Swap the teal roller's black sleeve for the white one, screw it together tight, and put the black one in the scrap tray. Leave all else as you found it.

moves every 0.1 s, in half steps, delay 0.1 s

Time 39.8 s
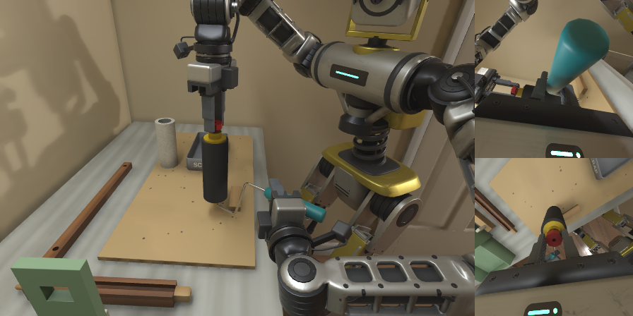C529 R488551376501600500520500598031e500488446 L519576359494499600500600501025e593562302

R500500500500390500500
R501500501499390501500
R500500500499390501500
R500500500500390500500
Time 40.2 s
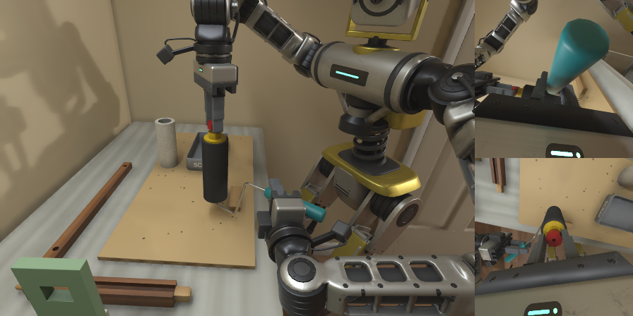C529 R488551376501600500440501580031e497492447 L519576359494500600500600500025e593562302

R500500500500390500500
R499500501499390501500
R499498501499390501500e491512503
R499498501500390500500
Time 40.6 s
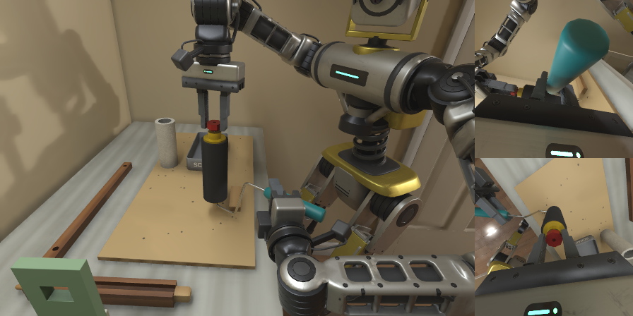C529 R488551375501600500400501510031e495496447 L519576359494500600500600500025e593562302

R499500501500390500500
R499500501499390501500
R499498501499390501500
R499498501499390501500
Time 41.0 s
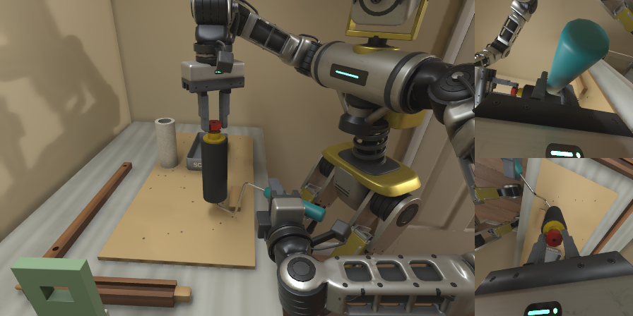C529 R488551375501600500426500432031e493501447 L519576359494500600500600500025e593562302

R499498501500390500500e496510501
R499498501500390500500
R499498501499390501500
R499500501499390501500
